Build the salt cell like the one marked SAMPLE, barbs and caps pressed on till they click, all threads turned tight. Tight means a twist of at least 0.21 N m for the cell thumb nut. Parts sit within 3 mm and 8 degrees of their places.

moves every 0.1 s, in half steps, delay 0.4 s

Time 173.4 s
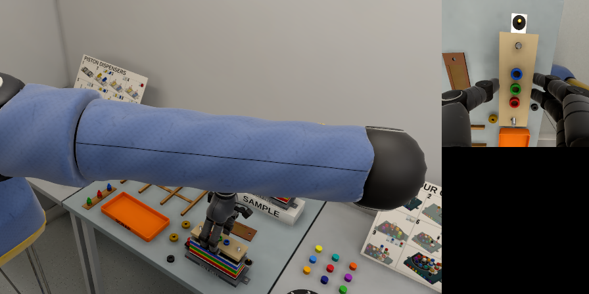C534 R510708432499600497444497417050t500463676i515536678m485536678e553573349

R496498499t500515497i500488498m500489498
R496498499t500505499i500496499m500496499
Rt500499500i500501500m500501500
Rt500498500i500502500m500502500
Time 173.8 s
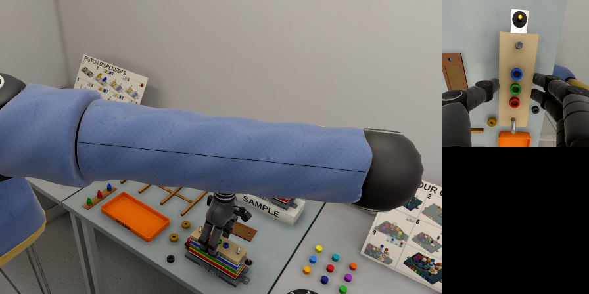C534 R510712432499600497444497417050t500463676i515536678m485536678e553575351

Rt500497500i500503500m500503500
hold
Rt500498500
Ri500501500
Ri500501500
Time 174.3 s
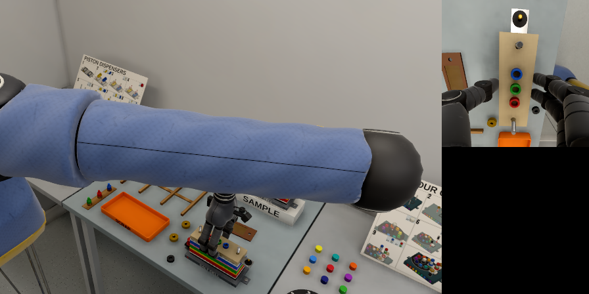C534 R510712432499600497444497417054t500461676i515538678m485538678e553575351

Rt500499500
hold
Rm500501500
hold
R498494499
R498478499
R496462499502498499500e499482481
R496456499504498499500
R496460499504500499500
R498476499
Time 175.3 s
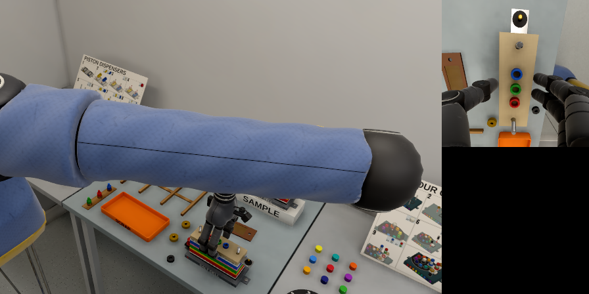C534 R510712432499600497444497417059t500458676i515540678m485540678e553575351

hold
hold
R496498499
hold
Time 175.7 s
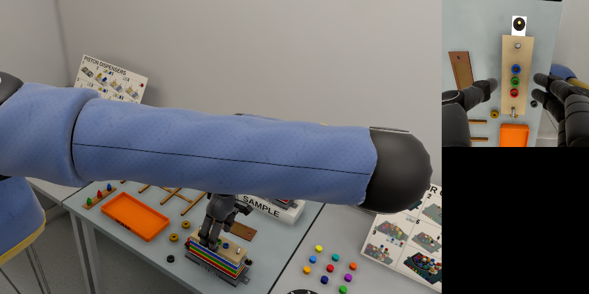C534 R510704432500600500444500417059t500458676i515540678m485540678e553572346

Rt500492503i500508502m500507502
Rt500476505i500523504m500522504
Rt500460502i500539502m500539502
Rt500463498i500539498m500539498
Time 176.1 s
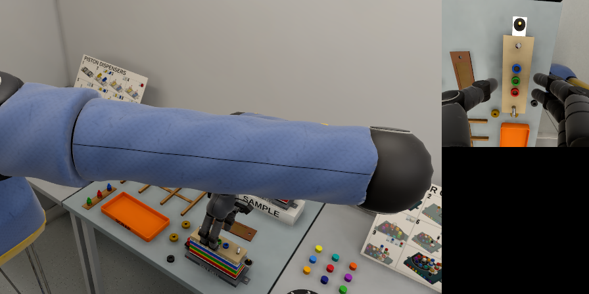C534 R510704432500600500444500417059t500458676i515540678m485540678e553571346

Rt500472495i500526496m500526497
Rt500487497i500514497m500514497
Rt500494498
hold
